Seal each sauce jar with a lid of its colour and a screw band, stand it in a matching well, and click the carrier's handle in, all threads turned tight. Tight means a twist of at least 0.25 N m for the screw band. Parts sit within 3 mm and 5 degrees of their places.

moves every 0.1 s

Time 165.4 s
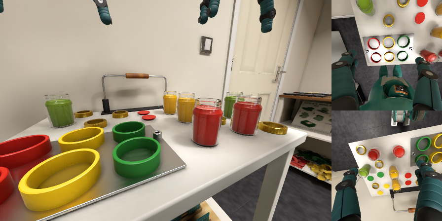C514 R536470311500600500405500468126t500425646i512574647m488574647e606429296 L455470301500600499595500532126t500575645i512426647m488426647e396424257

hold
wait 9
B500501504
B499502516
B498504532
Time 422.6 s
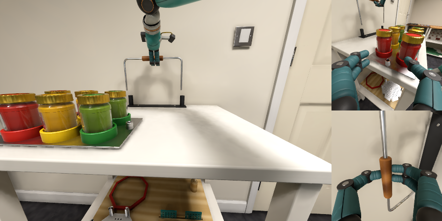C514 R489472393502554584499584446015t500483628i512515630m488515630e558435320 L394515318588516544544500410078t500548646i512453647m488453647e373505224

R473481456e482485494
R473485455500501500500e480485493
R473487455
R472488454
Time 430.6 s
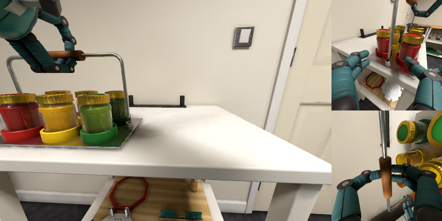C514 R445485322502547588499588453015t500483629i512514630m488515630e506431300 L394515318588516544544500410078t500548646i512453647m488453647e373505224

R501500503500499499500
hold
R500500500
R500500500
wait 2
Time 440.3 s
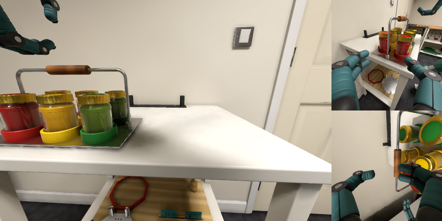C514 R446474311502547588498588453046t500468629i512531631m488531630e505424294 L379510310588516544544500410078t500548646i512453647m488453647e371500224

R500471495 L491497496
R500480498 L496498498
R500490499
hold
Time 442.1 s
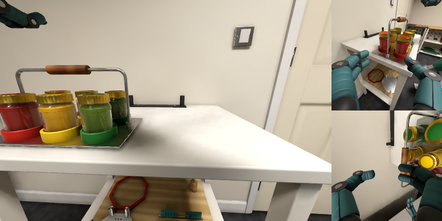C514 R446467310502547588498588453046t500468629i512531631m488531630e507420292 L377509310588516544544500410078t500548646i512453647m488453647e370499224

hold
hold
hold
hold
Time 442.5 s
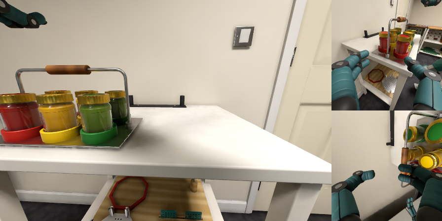C514 R446467310502547588498588453046t500468629i512531631m488531630e507420292 L377509310588516544544500410078t500548646i512453647m488453647e370499224

done
